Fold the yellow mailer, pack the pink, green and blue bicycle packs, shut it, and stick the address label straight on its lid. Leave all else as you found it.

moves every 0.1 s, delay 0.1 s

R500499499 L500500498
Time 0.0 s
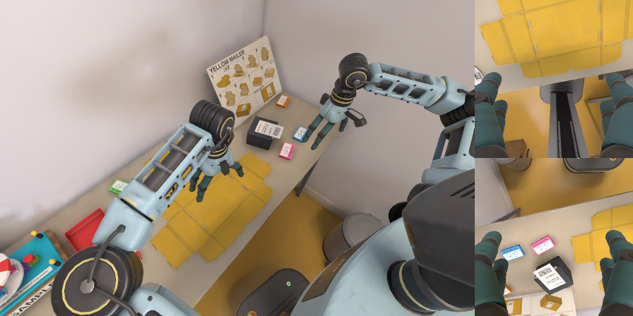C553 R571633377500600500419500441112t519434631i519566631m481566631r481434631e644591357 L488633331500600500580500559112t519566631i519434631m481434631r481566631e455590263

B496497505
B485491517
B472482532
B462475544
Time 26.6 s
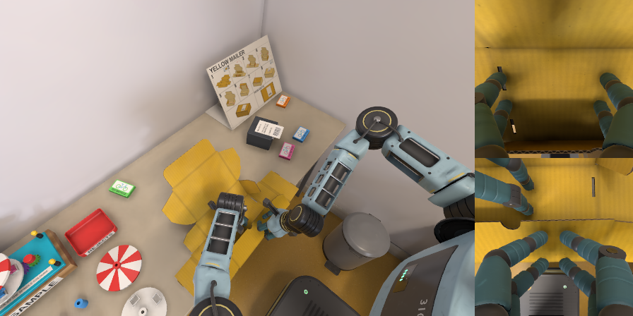C553 R528692324468591528565500576012t519486630i519515631m481514631r481486631e592608358 L497699318500600501565499576103t519559632i519440631m481440632r481558632e492615248

R502500499500500501500 Lt500499501i500506502m500505502r500496502
R510493492502500503500 Lt499500500i500504501m500503501r500497501
R518490486t501498502i500499501 Lt499501500i500503501m500502501r500499500
R524489481t500498502
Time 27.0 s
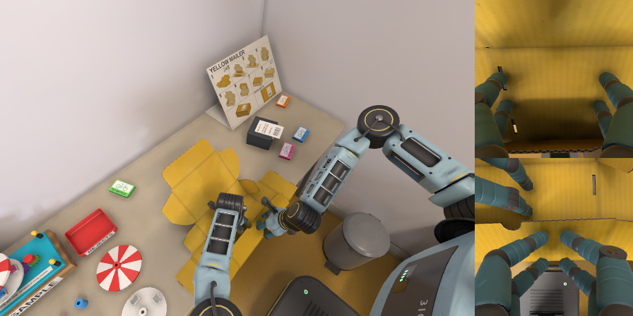C553 R529691324468591527565500576012t519486630i519515631m481514631r481486631e593607359 L497699318501600501565499576102t519558632i519440631m481441632r481557632e492615248

R528494483499500498500t500498501 Lm500501500
R530499486498500497500 Lt500501500i500502501r500500501
R532504490497500496500 Lt500502500i500501501m500500501r500501500
R531506492497500496500 Lm500499500
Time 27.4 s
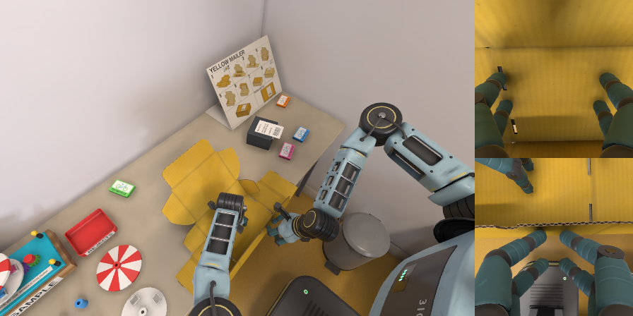C553 R537688318468591527565500576014t519484632i519514632m481514631r481486631e594606360 L497699318500600501565499576103t519559632i519440631m481441631r481558632e492615248

R523505495t499501499
Ri500500499 Lt500499500i500504501m500503501r500497501
R503502500499501499500 Lt500498500i500506501m500505501r500496501
R500501500
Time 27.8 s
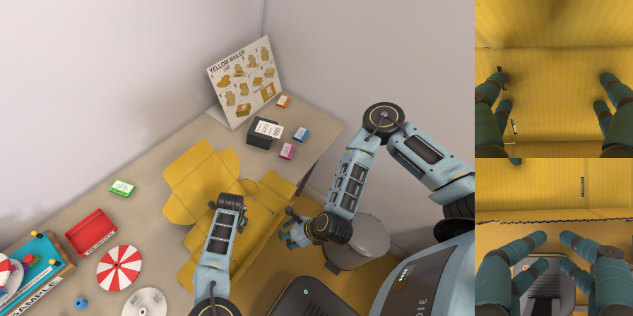C553 R546689315470592525565500576013t519485631i519514632m481514631r481486631e597607361 L497699318500600501565499576103t519559632i519440631m481440631r481558632e492615247

Lt500499500m500504501
R500500499 Lt499500500i500504501m500502501r500498501
R502500496500501500500 L504508497500503501500t500501500i500503501m500501501r500499500
R504500492500503500500 L506506495500504501500i500502501r500500501
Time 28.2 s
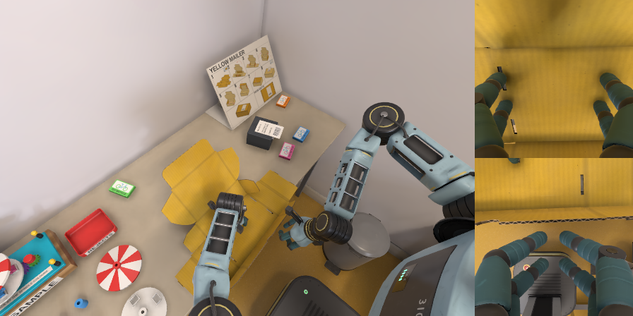C553 R546689315471593524566501575013t518485631i519514631m481514631r481486631e598607361 L497699318501600500565499576103t519559631i519440631m481441631r481558632e492615248

R503500492e493500497 L506508495
R502500495e495500497 L504510496t500501500i500502501m500500501r500501500
Re497498498 L504511497499502500500
Li500503501m500501500r500499500
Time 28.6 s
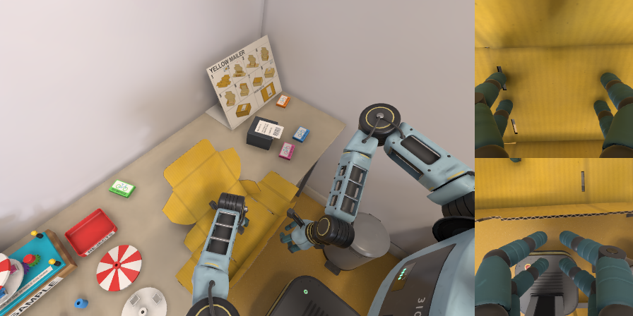C553 R547689313472593525568501574013t518485631i519514631m481514631r481486631e596607360 L498699318500600501567499574104t519560631i519439631m481441632r481558632e492615247

L503511497500501500500t499499501i500505502m500503501r500497501
Lr500496501
hold
R501501502 Lt499497501i500508502m500507502r500493502
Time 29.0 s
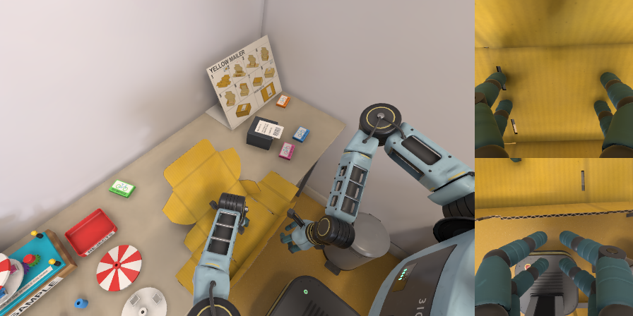C553 R547689313472593525568501574013t518485631i519514631m481514631r481486631e595607360 L498699318500600501567499574104t519560632i519439631m481440632r481559631e492615247

R507504513498500501500 Lt499495501i500511502m500509502r500491502
R515508525495499502500 Lt499494501i500512502m500511502r500490502
R521510535493498504500
R523510537492498505500e569504521 Lt500495501m500509502
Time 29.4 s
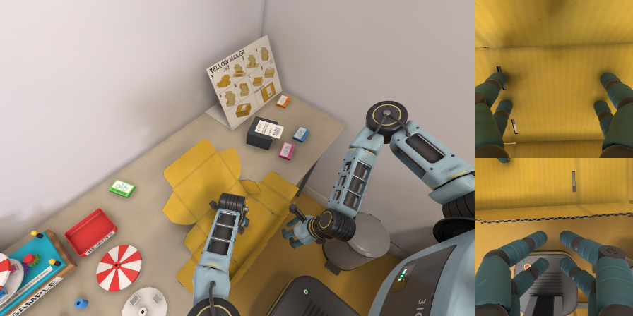C553 R550691318470593522567504574013t518485631i519514631m481514631r481486631e601607363 L498699318500600501567499574104t519559632i519440631m481441631r481558631e492615247

R523510537492498505500e577511514 Lt500497501i500509503m500507502r500493502
R522511537493498504500e580517507 Lt500498500i500507502m500505501r500495501
R520510535493498504500e575514500 Lt500499500i500505502m500504501r500497501
R517509534493498504500e564509494 Lt499500500i500504501m500502501r500498501
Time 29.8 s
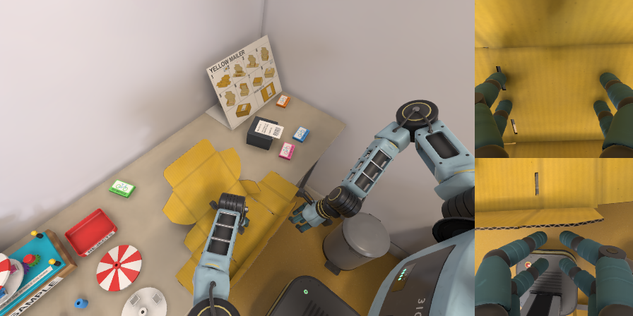C553 R558695331464593512564515575013t518485631i519514631m481514631r481486631e627610368 L498699318500600501567499574104t519559632i519439631m481440631r481558631e492615247

R506504531490499505500e547503492 Lt499501500i500503501r500499501
R492499527486499506500e530502493 Lm500501500
R477493523482498508500e513498497 Lt500501500i500502501r500500501
R467490518480497508500e497498501 Lt500501500
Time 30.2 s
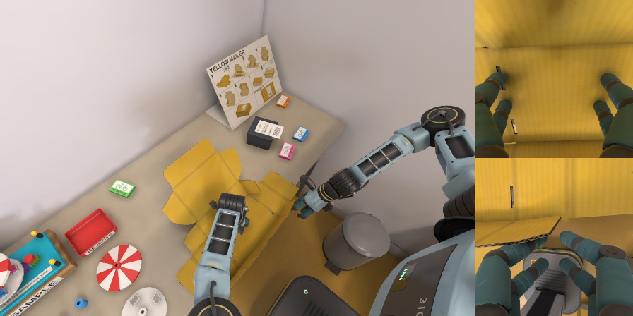C553 R560696340459591501562527574013t518485631i519514631m481514631r481486631e645612365 L498699318500600501567499574104t519559631i519439631m481440631r481558632e492615247

R460489514481497507500t501501500 Lm500500501r500501500
R456489509483497505500
R454491504486496501500 Li500503501m500501501r500499500
R455493499489495498500 Lt500499501i500505502m500503501r500498501
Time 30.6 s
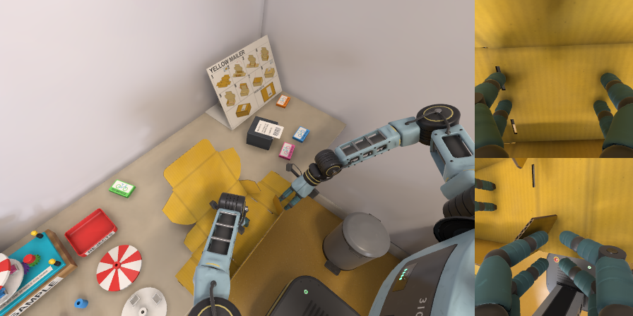C553 R548693345452585479556548567011t519486631i519514631m481514631r481486631e641611366 L498699318500600501567499574105t519560632i519439631m481440631r481558632e492615247

R460495492493495495500t500499501 Lt500498501i500506502m500504501r500497501
R466497486496495492500
R475499480500495488500 Lt500496501i500509503m500508502r500493502
R483501476503495486500 Lt500495501i500511503m500509502r500492502
